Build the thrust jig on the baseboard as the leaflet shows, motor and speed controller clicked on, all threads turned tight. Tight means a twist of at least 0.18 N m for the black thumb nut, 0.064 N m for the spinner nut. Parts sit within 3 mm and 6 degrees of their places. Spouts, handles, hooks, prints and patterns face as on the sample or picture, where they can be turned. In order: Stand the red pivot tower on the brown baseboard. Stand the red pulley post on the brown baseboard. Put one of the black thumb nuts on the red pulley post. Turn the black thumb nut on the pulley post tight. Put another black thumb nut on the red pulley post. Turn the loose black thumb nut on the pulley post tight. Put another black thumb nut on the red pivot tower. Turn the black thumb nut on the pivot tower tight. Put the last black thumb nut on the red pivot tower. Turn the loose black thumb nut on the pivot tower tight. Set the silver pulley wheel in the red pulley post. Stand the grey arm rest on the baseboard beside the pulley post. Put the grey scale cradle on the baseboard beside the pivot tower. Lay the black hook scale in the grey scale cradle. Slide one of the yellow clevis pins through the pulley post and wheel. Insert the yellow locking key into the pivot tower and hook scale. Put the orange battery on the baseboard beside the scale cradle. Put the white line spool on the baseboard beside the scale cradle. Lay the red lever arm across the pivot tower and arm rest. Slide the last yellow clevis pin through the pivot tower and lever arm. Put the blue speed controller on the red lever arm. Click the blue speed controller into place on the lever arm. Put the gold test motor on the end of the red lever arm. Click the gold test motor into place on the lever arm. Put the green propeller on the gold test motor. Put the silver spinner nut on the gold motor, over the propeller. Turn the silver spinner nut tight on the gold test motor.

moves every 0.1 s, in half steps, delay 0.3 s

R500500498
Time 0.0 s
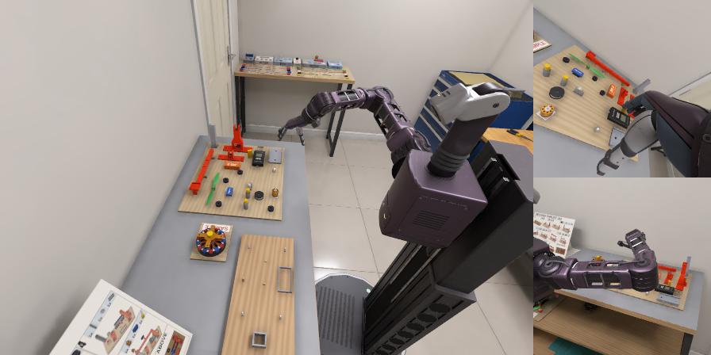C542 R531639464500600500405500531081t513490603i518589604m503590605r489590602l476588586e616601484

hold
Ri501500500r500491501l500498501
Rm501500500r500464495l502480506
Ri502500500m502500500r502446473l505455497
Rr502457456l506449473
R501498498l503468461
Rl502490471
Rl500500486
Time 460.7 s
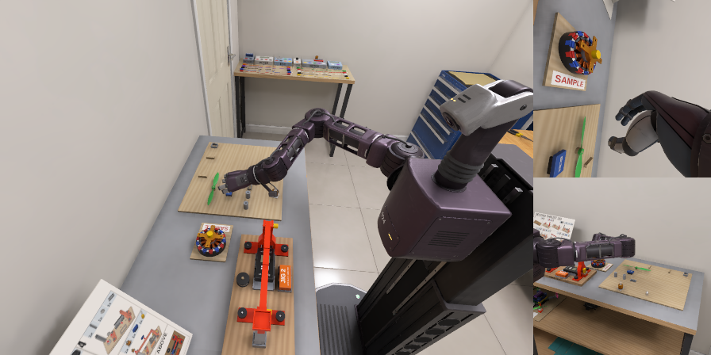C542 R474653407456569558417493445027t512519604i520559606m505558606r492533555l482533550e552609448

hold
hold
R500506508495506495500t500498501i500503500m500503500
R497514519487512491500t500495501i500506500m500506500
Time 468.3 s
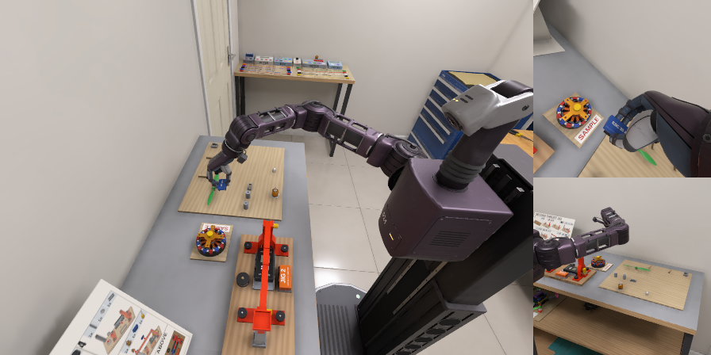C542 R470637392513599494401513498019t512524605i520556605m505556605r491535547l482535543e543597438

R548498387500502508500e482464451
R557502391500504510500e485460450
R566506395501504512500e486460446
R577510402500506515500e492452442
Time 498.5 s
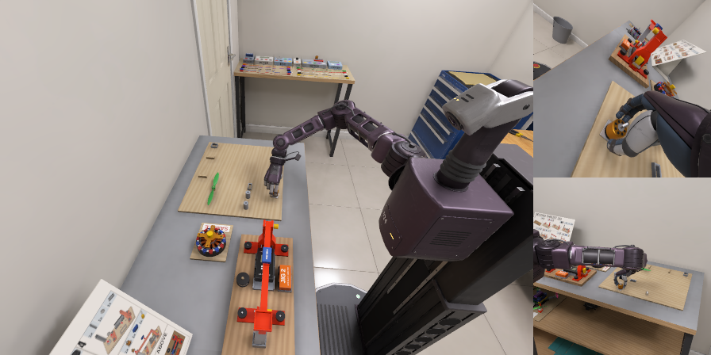C542 R517682434500600499472500404033t512516604i520562605m505562605r492534555l482533550e578608464

Rt500504500i500494500m500495500
Rt500502500i499499500m500499500
Rt501507499i499498499m500498499r500500499l500500499
Rt501512497i499496498m500496498r500500497l501500498
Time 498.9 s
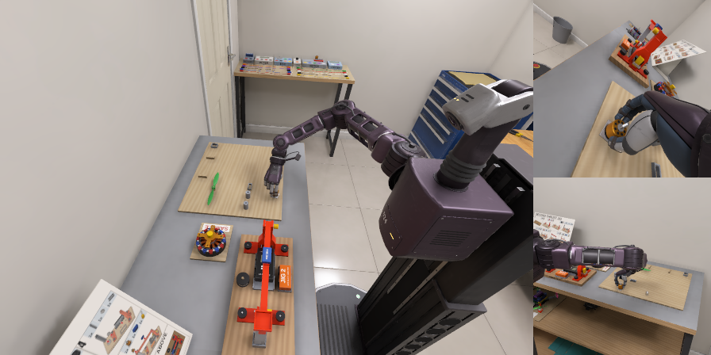C542 R517682434500600499472500404024t512520605i520557606m505557606r492534555l482533550e578608464

hold
Rt501512497i499493499m500494498l501500498
Rr500500498l500500498
Rr500500498
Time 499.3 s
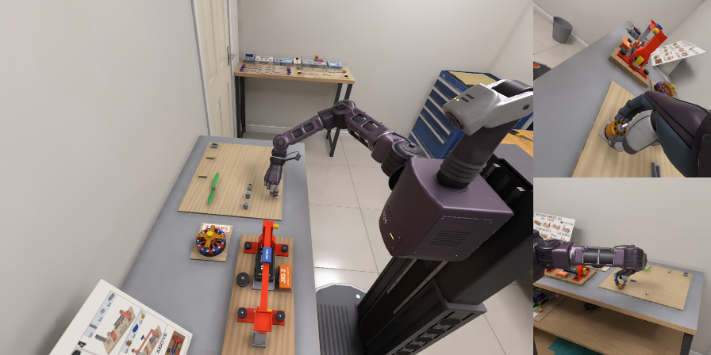C542 R517682434500600499472500404023t512521605i520556605m505556606r492534554l482533549e579608464

Rr500500498l500500498
hold
R500496498r500500498l500501498
R496482493
R487464483
R474448461500500502500m499494498r500501499l500501499
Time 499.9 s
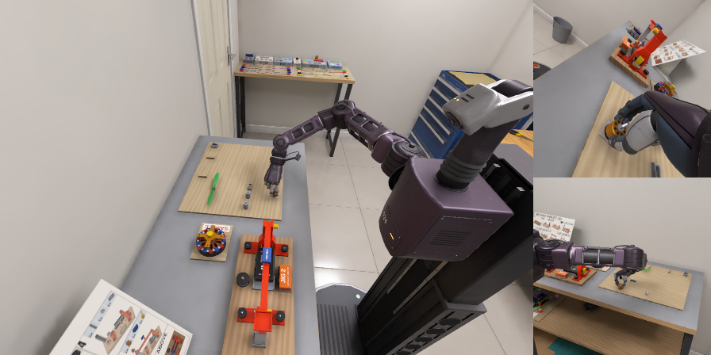C542 R517682434500600499472499404022t513521604i520555606m506556605r492533550l482533546e578608464

R460440438501500504500
R453438421499498504500
R454436415e453468479
R457436412497496505500t500511497r500501499l500501499e450466475
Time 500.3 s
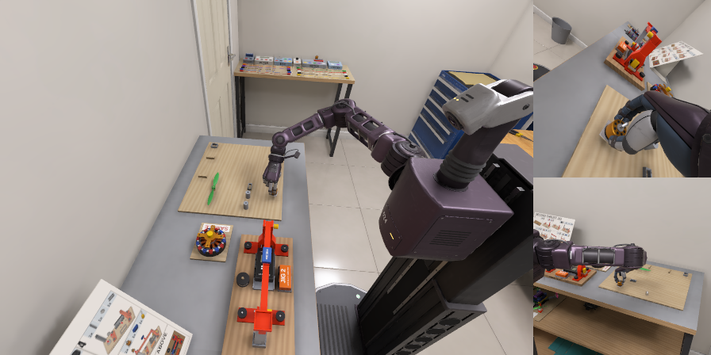C542 R514677431500600499471499404022t513521604i520555606m506555605r492534549l482534544e578606463

R461438409e452466473
R465440404499496504500e451468469
R469442403499496504500e450468465
R475446399497494505500i499494498r499501499e451470463
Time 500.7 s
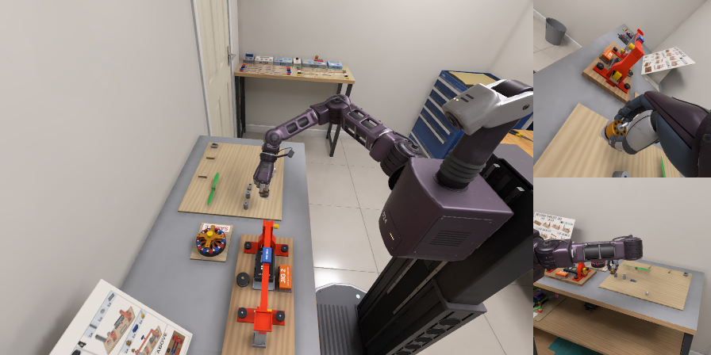C542 R505665415497600499473498404022t513521604i520555606m505555605r492534548l482535543e569600460

R479448398497494505500e452466458
R484452395497494505500
R488454394497494505500
R493458390497492505500
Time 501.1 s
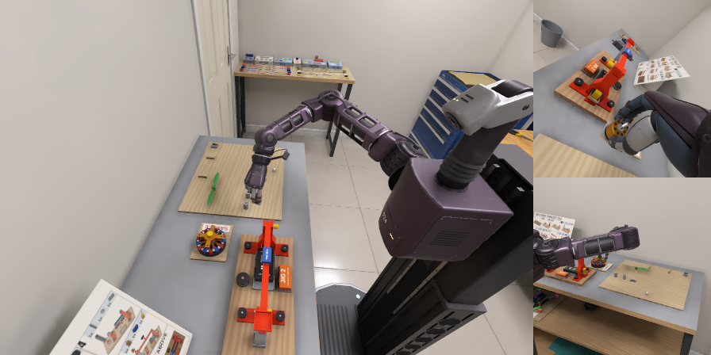C542 R498653396495600498476497403022t512521604i520555606m505555605r492535547l482536543e559594453

R495460390497492505500e456464441
R499464389497494505500
R503468388497494505500
R509474386499492504500
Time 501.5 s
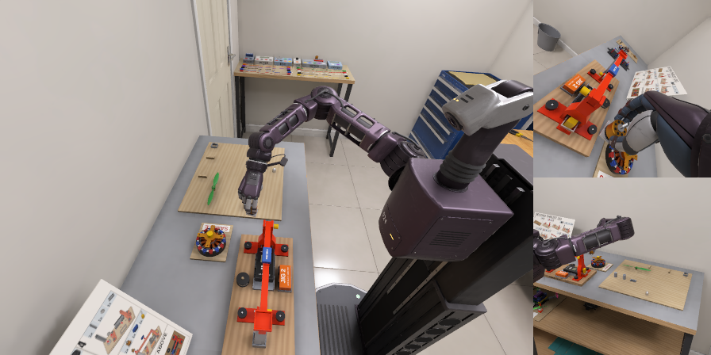C542 R495645375492600496480495402022t512521604i520555606m505555605r491536547l482536543e549588443

R511476386497492505500e467470426
R515480387497494505500
R519482386497494505500
R521486385497492505500
